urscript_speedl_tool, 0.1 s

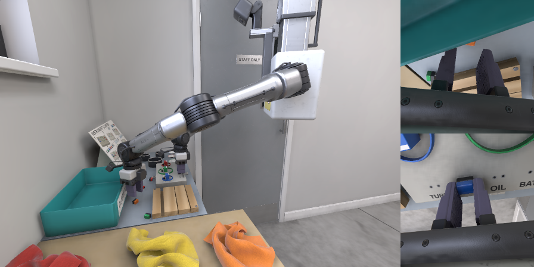R -106 394 883, -1 100 0, -22 0 97, 19. L -267 385 663, 0 100 0, 34 0 94, 29. Base. Camera 1292, 0 22 98, 100 1 0

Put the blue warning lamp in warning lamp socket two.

speedl(in_tool([0.000, 0.000, 0.000, 0.00, 0.00, 0.00]), a=5) # right
rq_move(177) # right
speedl(in_tool([-0.009, 0.000, 0.001, 0.00, 0.00, 0.00]), a=5) # left
rq_move(177) # left
set_base([0.000, 0.000, 0.00])
